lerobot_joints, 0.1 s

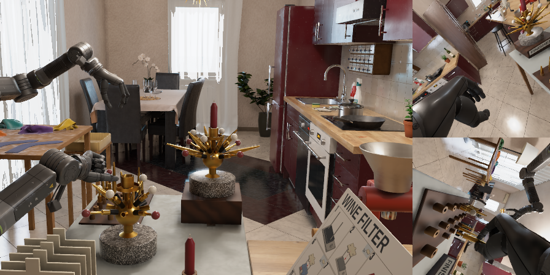R joints 18 39 -29 122 68 -41 -98, 453 -72 1028, 88 32 -35, -34 94 1, 0, tips 15 37 125, 16 57 126, 6 44 65, -10 41 58, -22 41 52. L joints 76 68 -51 107 74 -79 25, 489 334 1183, 9 -2 -100, -98 18 -9, 26, tips 15 -26 125, 21 -67 125, 4 -67 125, -12 -67 122, -28 -70 109. Torso joints 370. Base. Camera 397 -1275 1391, 26 94 -20, 96 -26 2
{"right_j1.pos": 18.2, "right_j2.pos": 38.9, "right_j3.pos": -28.6, "right_j4.pos": 121.9, "right_j5.pos": 68.0, "right_j6.pos": -40.8, "right_j7.pos": -97.6, "right_grip.pos": 0, "right_thumb_x.pos": 15.4, "right_thumb_y.pos": 36.7, "right_thumb_z.pos": 124.6, "right_index_x.pos": 16.5, "right_index_y.pos": 57.1, "right_index_z.pos": 126.0, "right_middle_x.pos": 6.3, "right_middle_y.pos": 44.1, "right_middle_z.pos": 65.2, "right_ring_x.pos": -10.0, "right_ring_y.pos": 40.5, "right_ring_z.pos": 57.9, "right_little_x.pos": -21.6, "right_little_y.pos": 40.9, "right_little_z.pos": 52.2, "left_j1.pos": 76.4, "left_j2.pos": 67.9, "left_j3.pos": -50.7, "left_j4.pos": 107.3, "left_j5.pos": 74.1, "left_j6.pos": -78.7, "left_j7.pos": 25.5, "left_grip.pos": 27, "left_thumb_x.pos": 15.2, "left_thumb_y.pos": -26.5, "left_thumb_z.pos": 124.5, "left_index_x.pos": 20.9, "left_index_y.pos": -67.2, "left_index_z.pos": 125.4, "left_middle_x.pos": 3.9, "left_middle_y.pos": -67.3, "left_middle_z.pos": 124.9, "left_ring_x.pos": -12.4, "left_ring_y.pos": -67.4, "left_ring_z.pos": 121.7, "left_little_x.pos": -27.6, "left_little_y.pos": -69.7, "left_little_z.pos": 109.2, "t1.pos": 370.2, "forward.pos": 0.0, "left.pos": 0.0, "turn_left.pos": 0.0}

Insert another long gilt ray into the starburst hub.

{"right_j1.pos": 24.4, "right_j2.pos": 34.6, "right_j3.pos": -25.8, "right_j4.pos": 125.7, "right_j5.pos": 57.0, "right_j6.pos": -51.5, "right_j7.pos": -79.4, "right_grip.pos": 0, "right_thumb_x.pos": 16.1, "right_thumb_y.pos": 46.0, "right_thumb_z.pos": 121.9, "right_index_x.pos": 17.7, "right_index_y.pos": 48.2, "right_index_z.pos": 122.6, "right_middle_x.pos": 6.2, "right_middle_y.pos": 44.0, "right_middle_z.pos": 64.2, "right_ring_x.pos": -10.0, "right_ring_y.pos": 41.9, "right_ring_z.pos": 56.9, "right_little_x.pos": -21.1, "right_little_y.pos": 40.8, "right_little_z.pos": 52.2, "left_j1.pos": 76.3, "left_j2.pos": 67.9, "left_j3.pos": -50.7, "left_j4.pos": 107.3, "left_j5.pos": 74.0, "left_j6.pos": -78.5, "left_j7.pos": 25.5, "left_grip.pos": 27, "left_thumb_x.pos": 15.2, "left_thumb_y.pos": -26.5, "left_thumb_z.pos": 124.6, "left_index_x.pos": 20.9, "left_index_y.pos": -67.1, "left_index_z.pos": 124.7, "left_middle_x.pos": 3.2, "left_middle_y.pos": -67.3, "left_middle_z.pos": 125.4, "left_ring_x.pos": -12.4, "left_ring_y.pos": -67.3, "left_ring_z.pos": 121.7, "left_little_x.pos": -27.5, "left_little_y.pos": -69.6, "left_little_z.pos": 109.2, "t1.pos": 371.3, "forward.pos": -0.1, "left.pos": 0.1, "turn_left.pos": 0.0}
